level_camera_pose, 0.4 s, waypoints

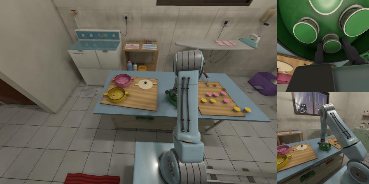R 317 632 520, 0 100 0, 47 0 -88, 46. Base. Camera 674, 0 74 67, 100 0 0
R579658380500600500547500412046 B500500500

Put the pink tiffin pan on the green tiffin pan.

R577651381499600499544500410046
